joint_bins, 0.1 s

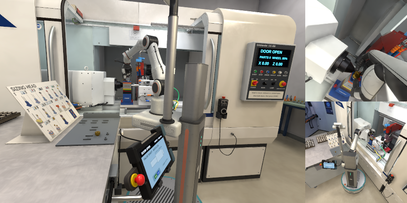R joints 26 22 82 -32 47 24, 698 -338 1162, 6 1 -100, 65 -76 3, 16, tips 19 39 154, 29 90 157, 9 63 99, -14 59 88, -30 58 79. Torso joints 581. Base. Camera -393 911 1273, 49 -85 -20, -86 -51 4

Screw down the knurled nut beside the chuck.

128 128 128 128 128 128 15 126 130 128 131 126 128 128 128 128 128 128 128 128 128 128 128 128 128 128
